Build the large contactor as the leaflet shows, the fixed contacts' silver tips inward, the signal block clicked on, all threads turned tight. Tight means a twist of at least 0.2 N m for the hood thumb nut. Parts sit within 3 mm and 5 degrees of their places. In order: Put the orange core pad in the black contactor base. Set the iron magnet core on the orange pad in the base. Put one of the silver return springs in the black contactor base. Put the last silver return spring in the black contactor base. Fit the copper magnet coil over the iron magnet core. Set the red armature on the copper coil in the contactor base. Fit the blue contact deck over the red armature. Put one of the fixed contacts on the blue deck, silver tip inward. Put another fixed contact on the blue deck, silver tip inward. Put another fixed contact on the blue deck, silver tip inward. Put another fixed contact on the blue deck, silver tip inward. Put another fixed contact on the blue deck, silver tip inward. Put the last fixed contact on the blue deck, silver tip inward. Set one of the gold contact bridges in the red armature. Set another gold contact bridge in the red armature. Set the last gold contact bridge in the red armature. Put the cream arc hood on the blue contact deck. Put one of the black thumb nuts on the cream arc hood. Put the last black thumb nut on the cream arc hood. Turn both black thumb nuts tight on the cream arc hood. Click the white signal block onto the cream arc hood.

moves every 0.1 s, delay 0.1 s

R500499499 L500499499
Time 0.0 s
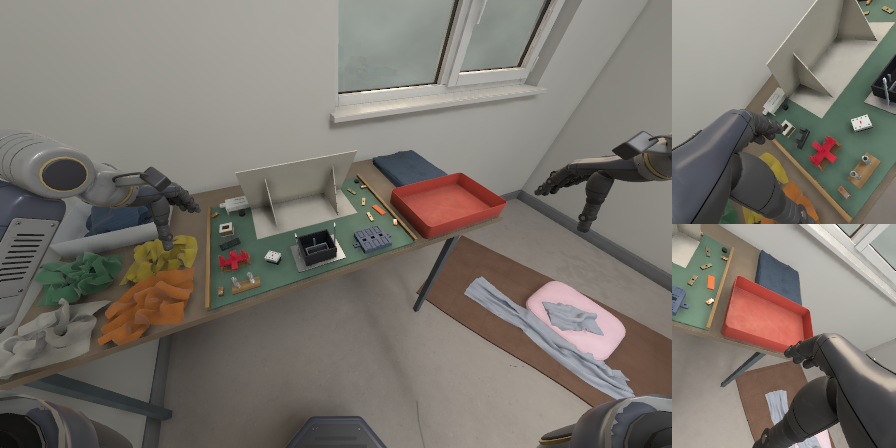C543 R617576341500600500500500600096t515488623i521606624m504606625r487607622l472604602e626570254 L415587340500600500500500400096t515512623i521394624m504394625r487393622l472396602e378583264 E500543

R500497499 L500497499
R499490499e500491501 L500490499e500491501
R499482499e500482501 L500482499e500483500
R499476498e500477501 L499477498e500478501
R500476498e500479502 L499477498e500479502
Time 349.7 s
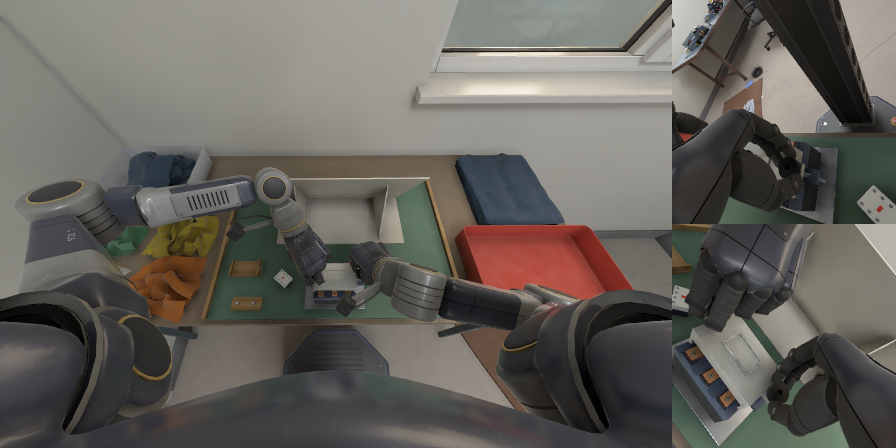C558 R516636297500600500463500593017t515529624i524561626m507561626r490540559l479540553e599613268 L483636297500600500451500587016t521470624i524438625m505440624r490460559l479461553e402575302 E500558

L498499499500516501500t493477491i497515494m501508496
Rt504526491r499501499l500501498
Lt490478492r499499499l500499499
hold
Rr500501499 L498500498
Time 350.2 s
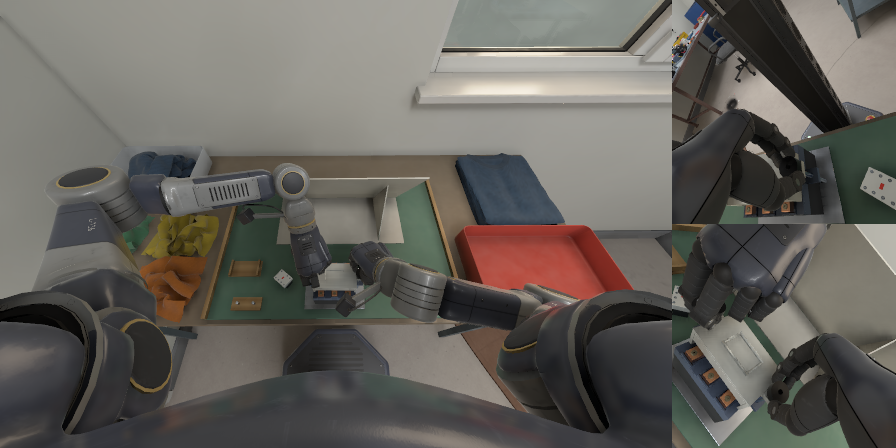C558 R516636297500600500463500593017t515529624i524561626m507561626r490542556l478541551e599613268 L483636297500600500469500595016t522469624i523437625m506440624r490458556l478459551e406574305 E500558

Lt489478491r500498499l500499499
L499499499500500500500
Lt487478491
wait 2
L500500499500500500500
Lt488478491i499516495
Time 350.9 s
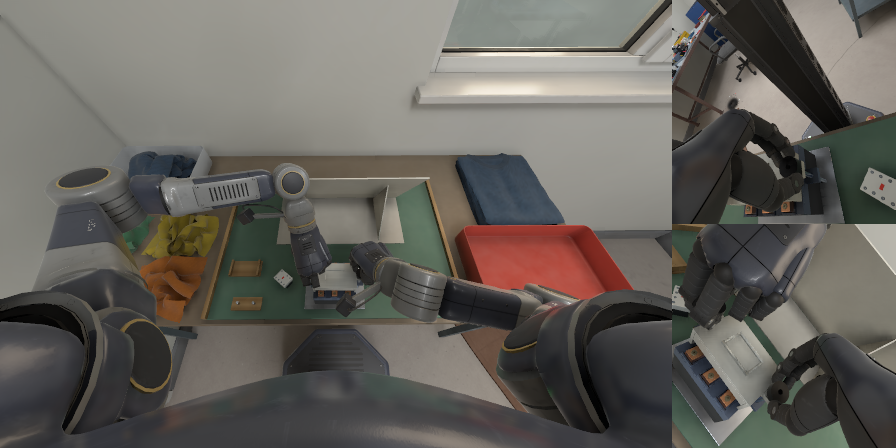C558 R516636297500600500463500593017t515529624i524561626m507561626r490542556l478542551e599613268 L483636297500600499468500595016t520470624i523437625m506440624r490457556l478458550e406575305 E500558

hold
hold
Rt504523492i498487495m499487494r500501500 Lt493480493i497513495m500508497
Rt501511497i499494498m499494497 Lt502491498i498506498m500503499
Rt500499500i500501500m500501500r500499500 Lt514505502i499499500m500498500
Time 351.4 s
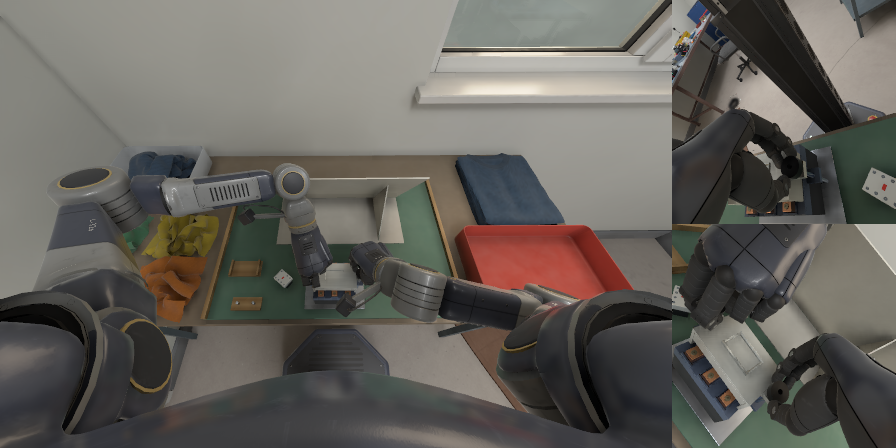C558 R516636297500600500463500593018t515529624i524562626m507561626r490543556l478542551e599613268 L484636297500600499468501595012t506466622i525437625m506442624r490457556l478458550e406575305 E500558

Rt500498500i499502500m500502500r500499500 Lt513506502i500498500m500496500
Rt500497500i499503500m500503500 Lt512506501i500497500m500495500
Rt500496500i500503500m500503500 Lt506504500i500497499m500495500
Rt500494500i500507500m500508500r500499502l500498502 Lt501505500i500494500m500492501r500501502l500501501
Rt500497500m500506499r500499506l500498505 Lt498504501i499495500r500502506l501502505
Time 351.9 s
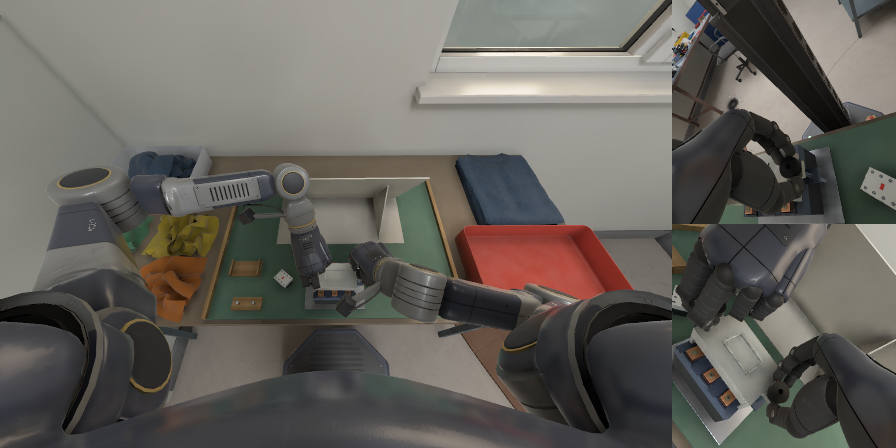C558 R516636297500600500463500593028t515524624i524567626m507567626r490541556l478541551e599613268 L483636297500600499468500595027t519475624i525432625m506434624r490457556l478458551e406575305 E500558

Rt500499500i500504499r500499506l500499504 L500499499t497502501i499497500r500501504l500502504
Rr500499503l501500503 Lt497500501i499500500r500503505l501502506
Rr500500502l501500504 Lt498499500r500502504
Rr500500502l501499504 Ll501500504
Rr500500502 Lr500500502l500500502
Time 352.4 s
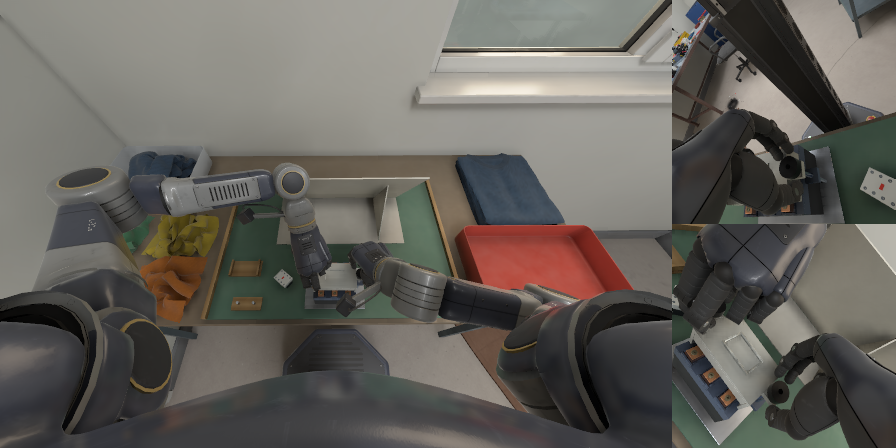C558 R516636297500600500463500593033t515523624i524571625m507571625r490540563l479539558e599613268 L483636297500600499468500595031t516477624i524430625m506430625r490461564l479461558e406574305 E500558

Rr500500502 Lr500500502
Rr500500502l500500501 Ll500500501
Lr500499501
R500494499 L500494499r500499501
R500486499 L499486499
R504479506500497500500 L491483500501496500500
R509476516500494500500 L480486503501491500500t499502500i500498500m500498500
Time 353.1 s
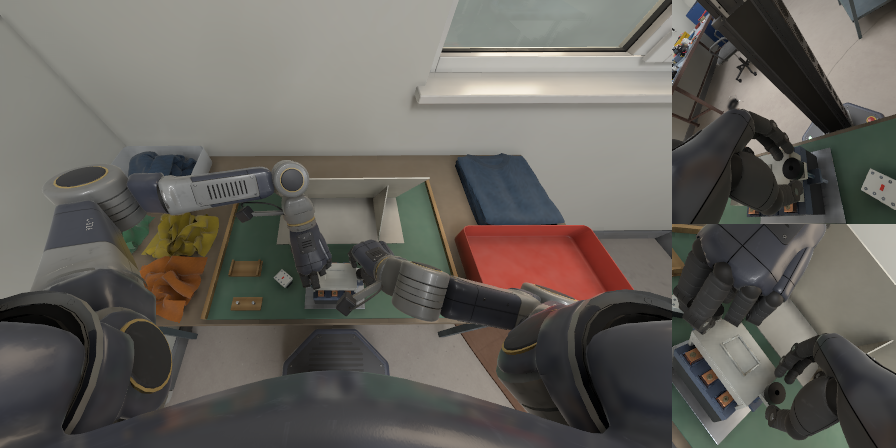C558 R516632297500600500462500593033t515523624i524571625m507571625r490540565l479539560e597614269 L483632297500600500468500595031t516476624i524430625m506430625r490460566l478461560e404573304 E500558

R522477524500490500500 L468496507500485500500t499510500i500490500m500490500e466495472
R538480530500486499500 L458509509500480500500t500512500i500488500m500488500e461499461
R550485528500484500500e540473456 L462525508500478500500t500510500e466509458
R556490522500483501500e530478447 L473539505500478500500e479518463
R560494514500482501500e520481447 L485542502500481500500e488520473
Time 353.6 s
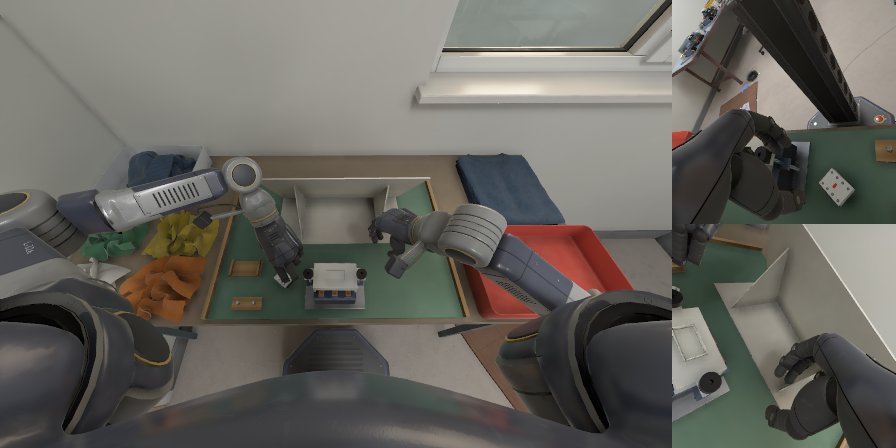C558 R535621312501600500441500581033t515523624i524571625m507571625r490540566l479539560e614602253 L465637302500600500438500578054t515488624i524418625m506418625r490460566l478461560e386575284 E500558

R561498506500481500500 L494536501501485500500
R554502498500483500500 L498526500501490501500
R542505493500486500500 L499517499500495501500
R527507491500490500500 L499509499500498500500
R514508491500494500500
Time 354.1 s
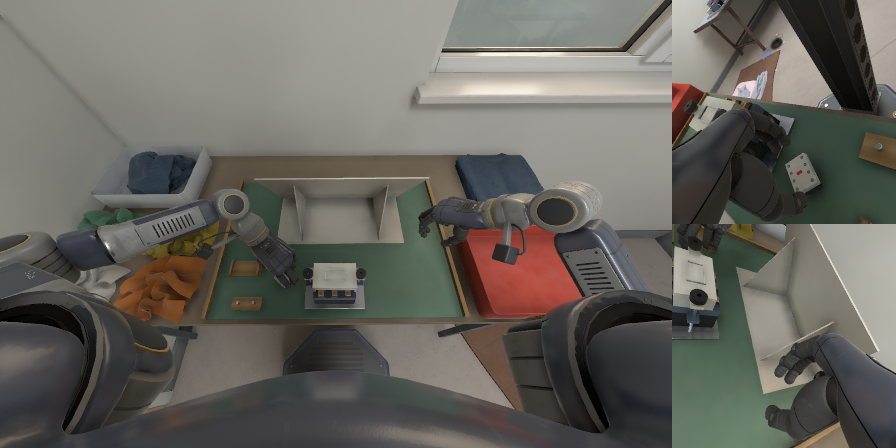C558 R563622313500600501420500561033t515523624i524571625m507571625r490540566l479539560e615598233 L461653302499600500423500564056t515489624i524418625m506418625r490460566l478461560e384582278 E500558

R505506493
hold
hold
hold
R500499499
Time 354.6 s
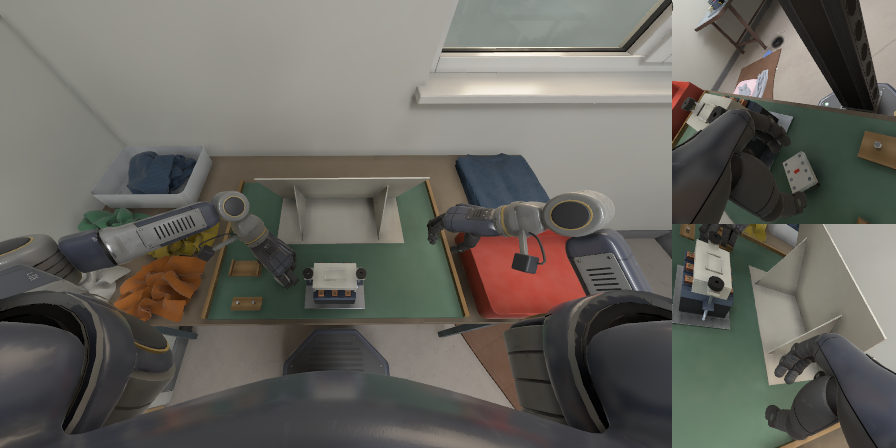C558 R566624311500600500418500558033t515523624i524571625m507571625r490540566l479539560e615599231 L461653302500600500423500563056t515489624i524418625m506418625r490460566l478461560e384582278 E500558

R500499499500499500500
L500499500
hold
L500499499
hold
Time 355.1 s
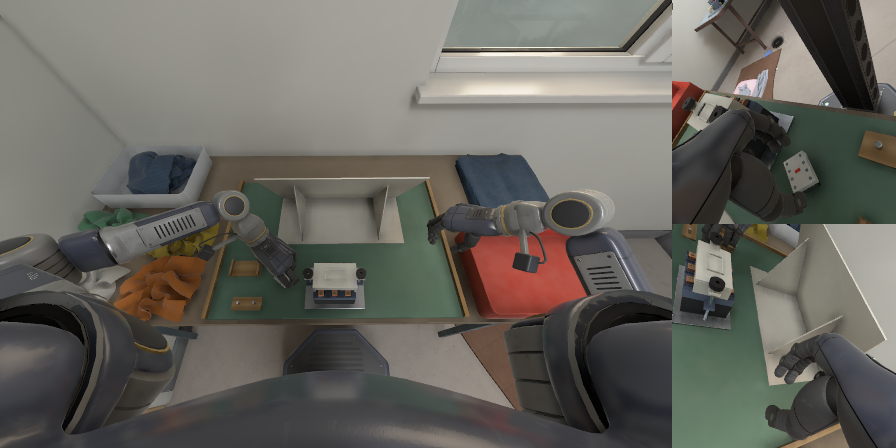C558 R566624311500600500418500557033t515523624i524571625m507571625r490540566l479539560e615599231 L462653302500600500423500564056t515489624i524418625m506418625r490460566l478461560e384582278 E500558

hold
L500505499500499500500
L500510499
L500513499
L500514499
L500511499e502503502
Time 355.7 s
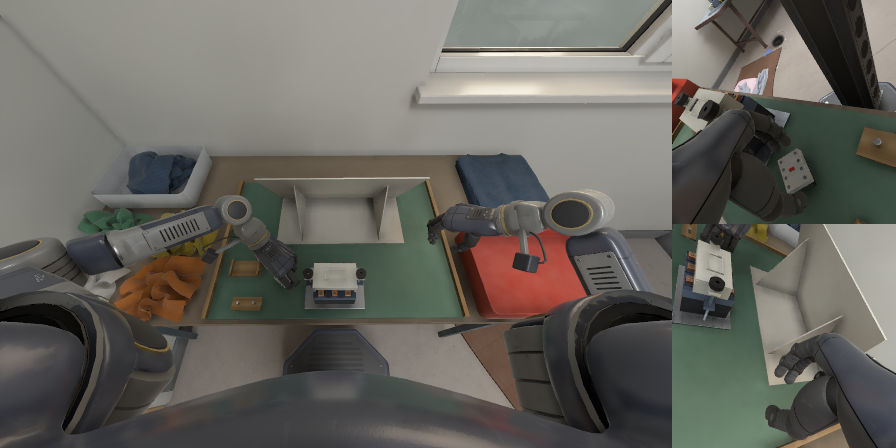C558 R566624311500600500418500557033t515523624i524571625m507571625r490540566l479539560e615599231 L462659302500600500422500563056t515489624i524418625m506418625r490460566l478461560e385585278 E500558

L500506499t500494500i500504500m500504500
Li500505500m500505500
Lt500494500i500505500
L500500499t500496500i500505500m500504500
Lt500496500i500505500m500504500
Lt500496500i500505500m500504500
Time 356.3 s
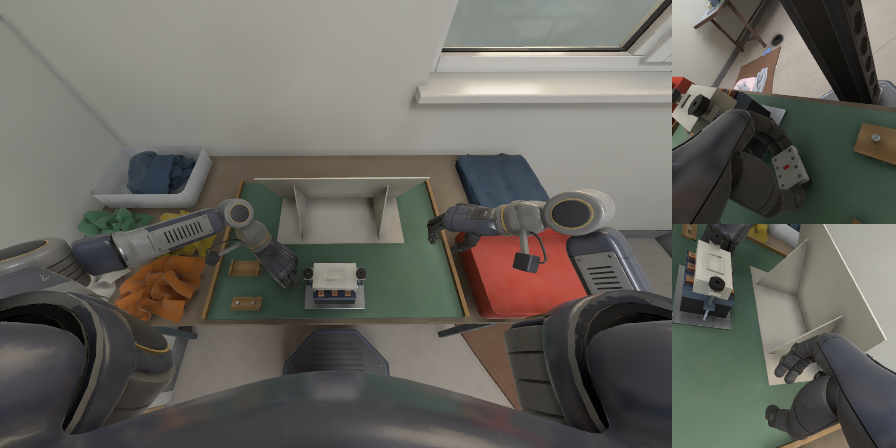C558 R566623311500600500418500557033t515523624i524571625m507571625r490540566l479539560e615599232 L462660302500600500422500563042t515482625i524425626m506424625r490460566l478461560e386585279 E500558

Lt500501500i500501500m500504500
Lt500492498i500504499
Lt502474493i499512497m500510497r500500498l501500498
Lt504459486i498520495m500517494r500500497
L500498499t505457483i497522494m499520492l501500497
L500493499500499500500t505457483i497524494m499521492r500500497
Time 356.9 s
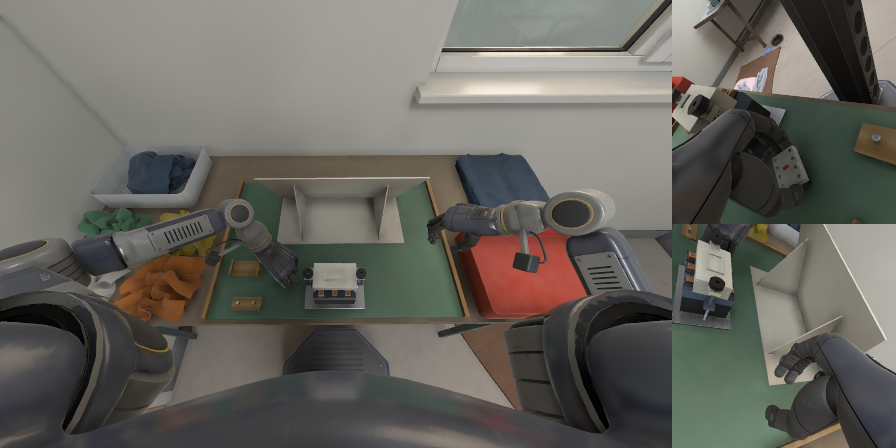C558 R566623311500600500418500557033t515523624i524571625m507571625r490540566l479539560e615599231 L462660302500600500422500563038t515479624i524426625m506426625r490460564l479461558e386585278 E500558

L500485499500497500500i497524493m499522491r500500497l501500497
L501474499500493500500m500522492
L503462499500489500500t505457482r500500497l500500498e489483491
L507451498500485500500l500500498e488477491
L515445496500482500500e490475494
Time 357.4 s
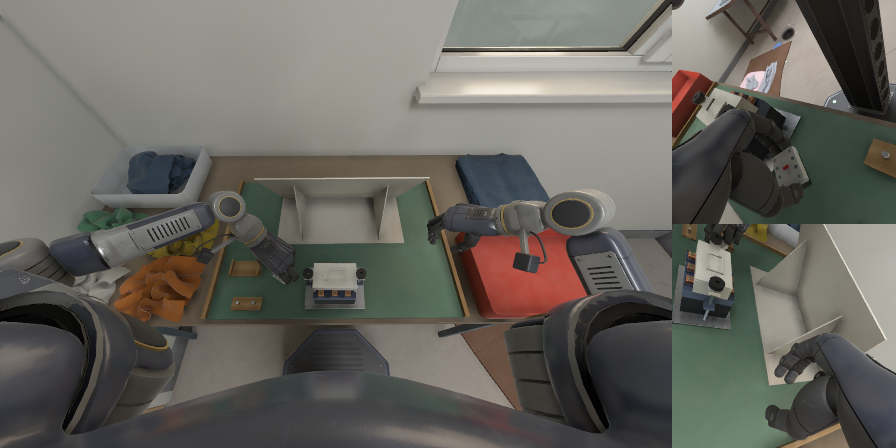C558 R566623311500600500418500557033t515523624i524571625m507571625r490540566l479539560e615599231 L463646302500600500414500552037t515479624i523427625m506427625r490460560l479461554e381578275 E500558

L528449494500481500500r500499498l500499498e497478505
L539459492500481500500e505480518
L550477491500481500500e515484533
L556493490500482500500r499499498l500499499e525490544
L551501491500484499500e529495542
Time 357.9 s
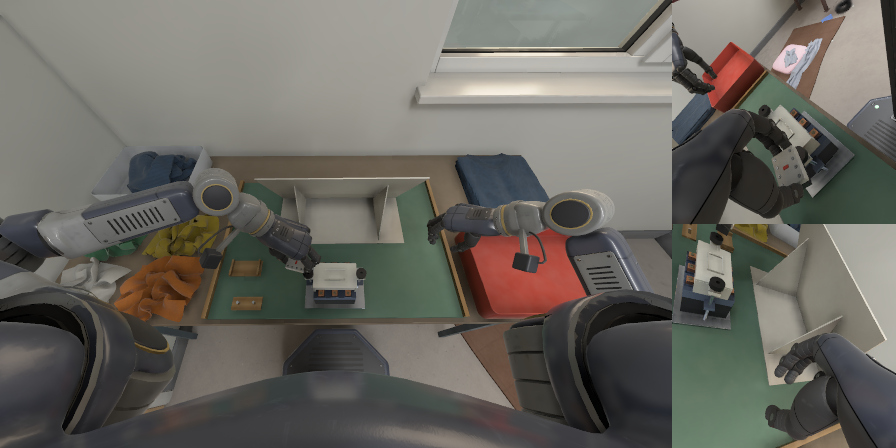C558 R566624311500600500418500557033t515523624i524571625m507571625r490540566l479539560e615599232 L483626299499600500402499519037t515479624i523427625m506427625r491459558l479460552e387568288 E500558

L540505492500487499500e528499534
L524509494500491499500
L511510496500495499500r500498499l500499499
L503506498
hold
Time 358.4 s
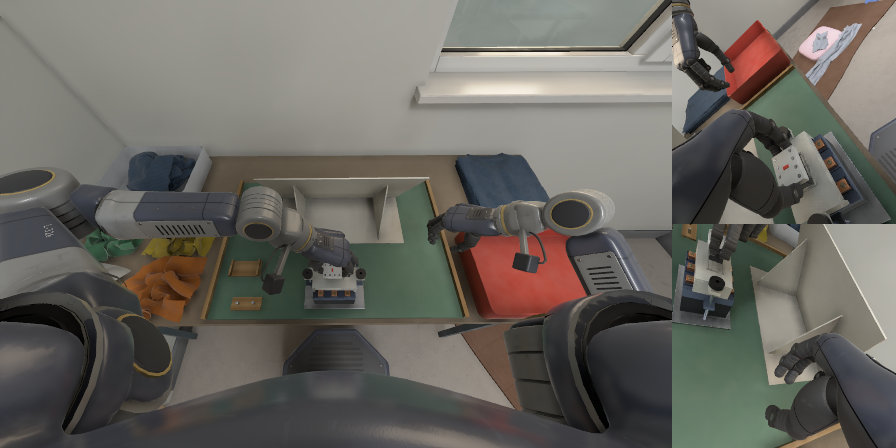C558 R566624311500600500418500557033t515523624i524571625m507571625r490540566l479539560e615599231 L499629296500600500400500501037t515479624i523427625m506427625r490458556l478458551e395569298 E500558

hold
hold
hold
L499502500501501499500
L500504500
L500504501
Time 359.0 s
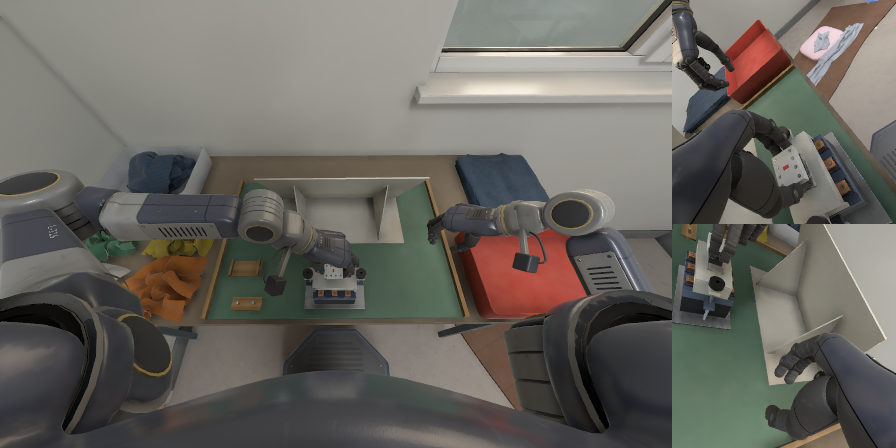C558 R566624311500600500418500557033t515523624i524571625m507571625r490540566l479539560e615599231 L499630296500600501400500502037t515479624i523427625m506427625r490457556l478458550e395570298 E500558

L501503501
L501502500
L501502500
L500502499
hold
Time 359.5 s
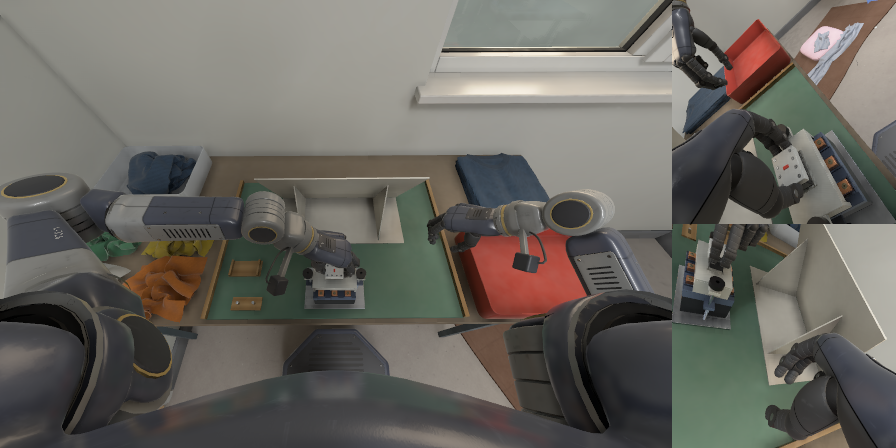C558 R566624311500600500418500557033t515523624i524571625m507571625r490540566l479539560e615599231 L499632297501600501400501502037t515479624i523427625m506427625r490457556l478458550e396571298 E500558

L499501499
hold
hold
L499503499
L499505499
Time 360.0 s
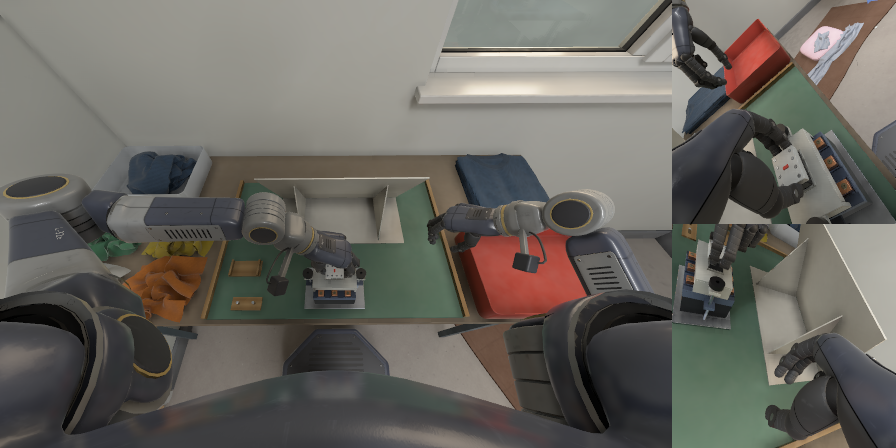C558 R566624311500600500418500557033t515523624i524571625m507571625r490540566l479539560e615599231 L499632297501600501400501502037t515479624i523427625m506427625r490457556l478458550e396572298 E500558

L499508499
L499510499
L499511499
L499512500
L498512500
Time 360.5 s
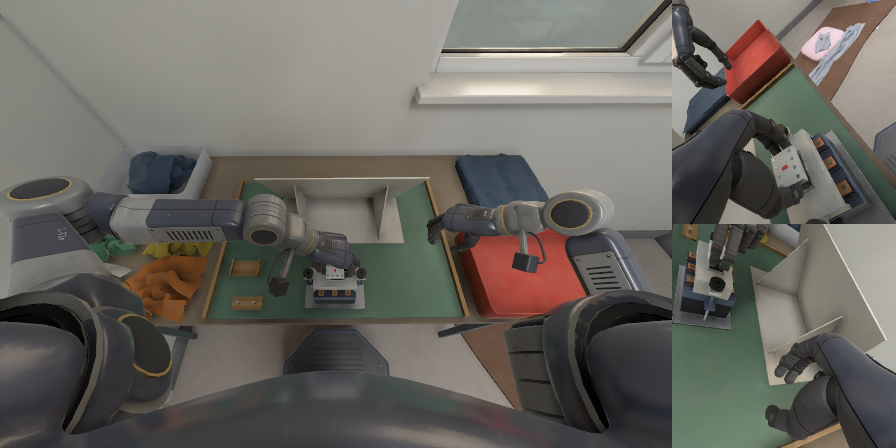C558 R566624312500600500418500557033t515523624i524571625m507571625r490540566l479539560e615599232 L500633297502600501400502502037t515480624i523428625m506428624r490457556l478458550e396573298 E500558

hold
L497507500
L497504500
L498502499
L498499499e501495502
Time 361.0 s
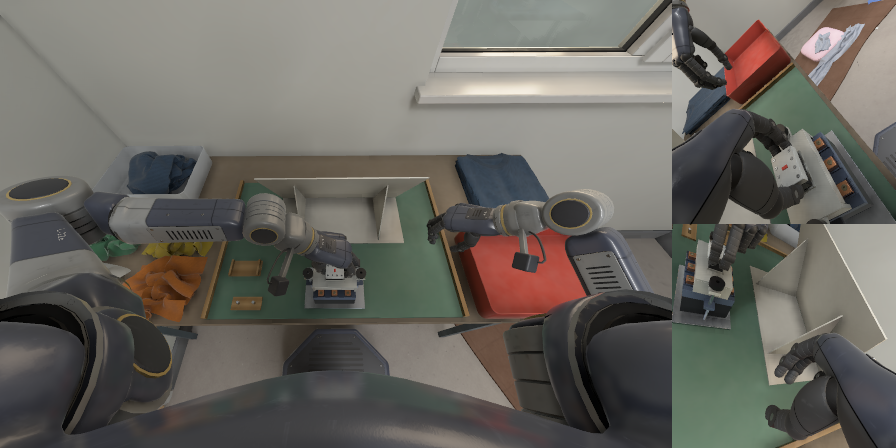C558 R566624311500600500418500557033t515523624i524571625m507571625r490540566l479539560e615599232 L499633297501600501400501502037t515480624i523428625m506427624r490457556l478458550e396572298 E500558

L498498499
L498497499
hold
hold
hold
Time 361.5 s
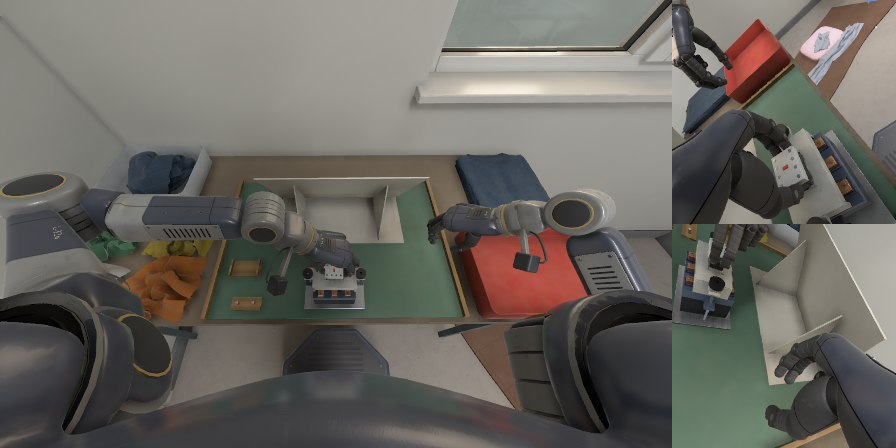C558 R566623311500600500418500557033t515523624i524571625m507571625r490540566l479539560e615599231 L499632297501600501400501502037t515480624i523428625m506427625r490457556l478458550e396571298 E500558

hold
hold
L500504499
L500509499
L499510499
L499513499
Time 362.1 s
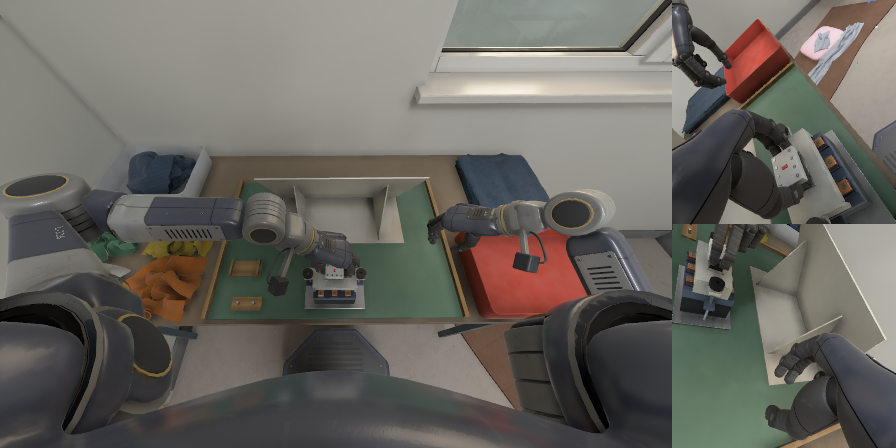C558 R566623311500600500418500557033t515523624i524571625m507571625r490540566l479539560e615599232 L499633297501600501400501502037t515480624i523427625m506427625r490457556l478458550e396571299 E500558

L499515499
L498515499
hold
hold
L498510499
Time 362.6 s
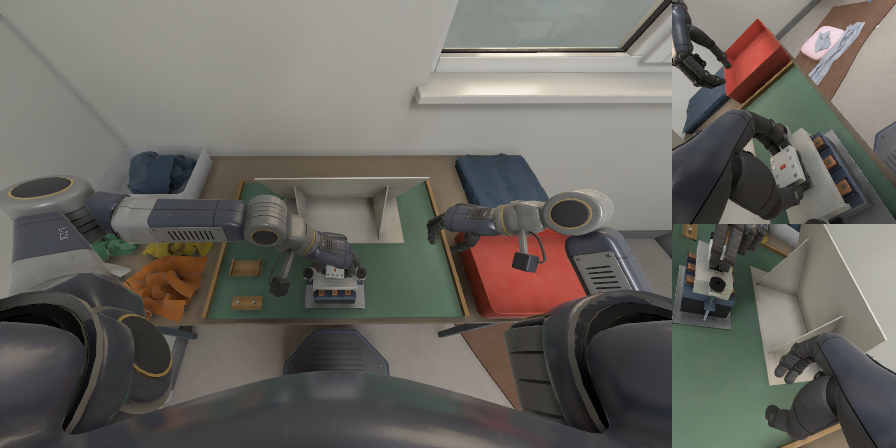C558 R566624312500600500418500557033t515523624i524571625m507571625r490540566l479539560e615599232 L500634298501600501400501502037t514481624i523428625m506428624r490457556l478458550e396572299 E500558

L498505499
L498501499
L498498499
L498497499
L499496499
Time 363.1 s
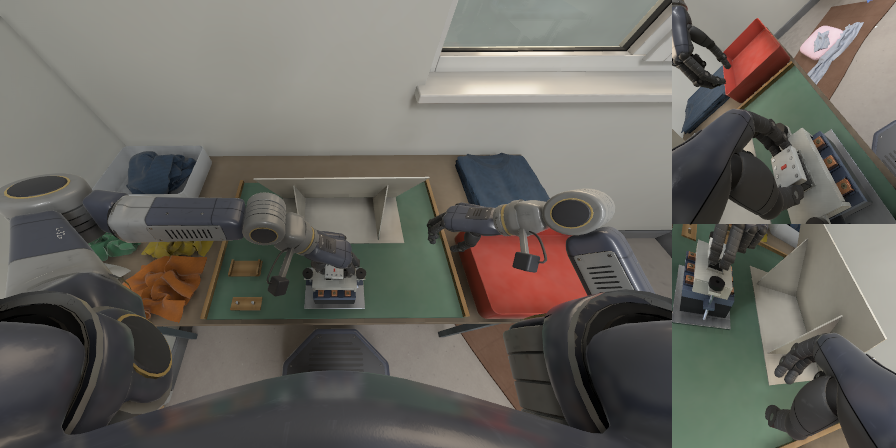C558 R566623311500600500418500557033t515523624i524571625m507571625r490540566l479539560e615599231 L499632297500600501400500502037t515480624i523428625m506428624r490457556l478458550e396571298 E500558

hold
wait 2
Lt503465489i499517496m499515495
Lt501488498i500506499m500505499
Lt500501500i500499500m500499500
Lt500502500i499498500m500498500
